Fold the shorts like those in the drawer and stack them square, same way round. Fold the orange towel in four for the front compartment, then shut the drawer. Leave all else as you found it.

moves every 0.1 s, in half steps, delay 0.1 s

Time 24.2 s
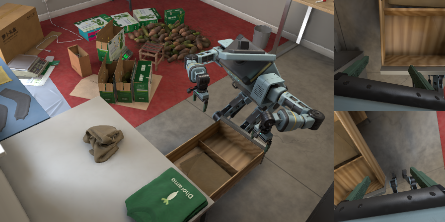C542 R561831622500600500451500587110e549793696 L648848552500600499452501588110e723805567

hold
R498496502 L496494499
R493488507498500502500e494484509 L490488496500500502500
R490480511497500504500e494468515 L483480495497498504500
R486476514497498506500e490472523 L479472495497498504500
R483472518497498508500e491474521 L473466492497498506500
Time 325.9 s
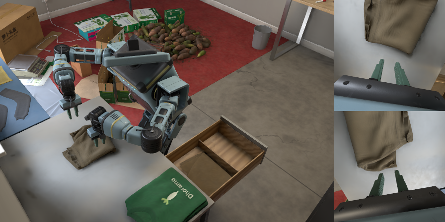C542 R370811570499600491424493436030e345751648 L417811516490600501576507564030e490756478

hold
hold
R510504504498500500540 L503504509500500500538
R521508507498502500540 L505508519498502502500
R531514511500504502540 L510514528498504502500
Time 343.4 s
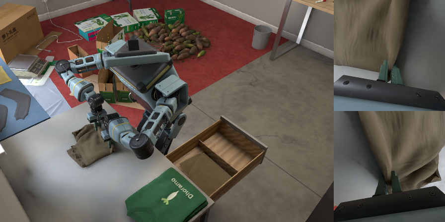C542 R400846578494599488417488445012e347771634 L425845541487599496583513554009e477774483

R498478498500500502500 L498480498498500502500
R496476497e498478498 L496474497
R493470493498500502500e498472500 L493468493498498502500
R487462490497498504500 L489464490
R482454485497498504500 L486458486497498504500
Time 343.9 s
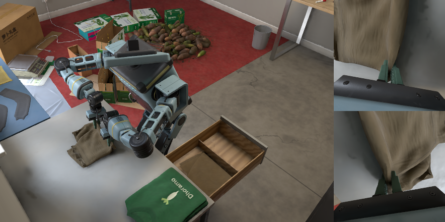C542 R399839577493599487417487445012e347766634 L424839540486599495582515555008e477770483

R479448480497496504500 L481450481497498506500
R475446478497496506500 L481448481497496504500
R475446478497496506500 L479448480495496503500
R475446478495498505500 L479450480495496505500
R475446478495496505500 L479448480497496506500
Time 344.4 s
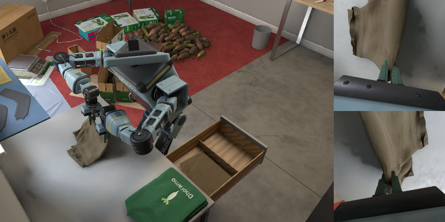C542 R393826572490598484420483443012e346757636 L419826535483598492580518556008e478763482

R475446478497496506500 L479448480497496504500e502464500
R475446478497496506500 L479448480495496503500
R473446477497496506500 L477448480495496505500
R473448477495496505500e506468503 L479450480497498506500
R474446476495496505500e506466503 L479450480497496506500
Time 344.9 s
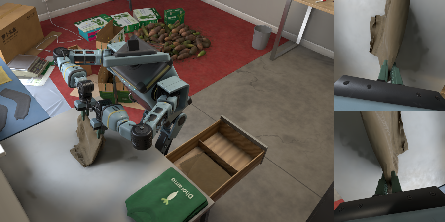C542 R386812566486597481422477441012e347750637 L413812530479597488577524559008e478755482

R476446476497496506500 L479448480497496506500
R474446476497496506500 L477448480495496505500
R474448476495496505500 L477450480495496505500
R475450478495496505500 L479454482495496505500
R477452480497496506500 L480458485497496506500e499472506
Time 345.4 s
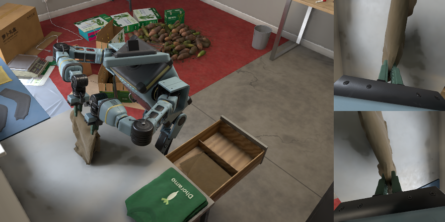C542 R379798560482596478426472439012e348742638 L407799525475596485574529560008e479748483

R479458482497498506500 L484462485497498504500
R482464485497498506500 L486466486497498504500
R486470486497498504500 L486470488497498504500
R486472488497498504500 L489476490497498504500
R489478490497498504500e504486501 L491480492
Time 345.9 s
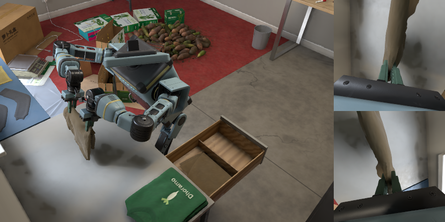C542 R374787555479594475428468438011e349738637 L403789521472594482572533561008e478743484

R493482493e504486501 L493484495498498502500
L496490497
R498498500
hold
hold
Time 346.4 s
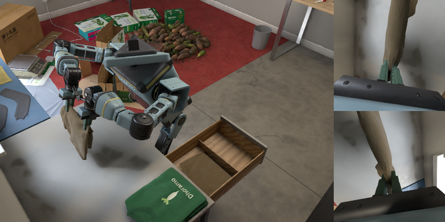C542 R372784553478594474429466438011e350736637 L401786520471594481571534562008e478741485

R500498500
hold
hold
hold
hold
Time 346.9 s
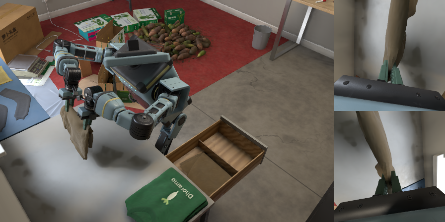C542 R372784553478594474429466438011e350736637 L401786520471594481571534562008e478741485

hold
hold
hold
hold
hold
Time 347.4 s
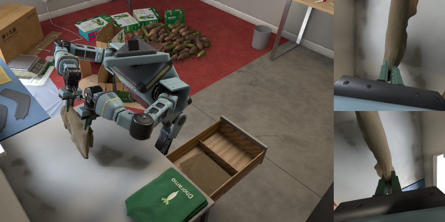C542 R372784553478594474429466438011e350736637 L401786520471594481571534562008e478741485

hold
hold
hold
hold
hold
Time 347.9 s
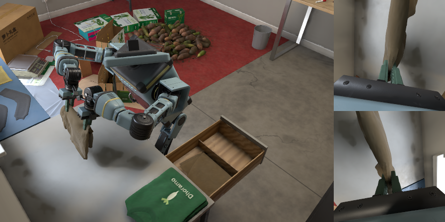C542 R372784553478594474429466438011e350736637 L401786520471594481571534562008e478741485

hold
hold
hold
hold
hold
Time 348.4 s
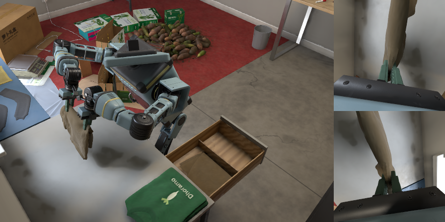C542 R372784553478594474429466438011e350736637 L401786520471594481571534562008e478741485

hold
hold
hold
hold
hold
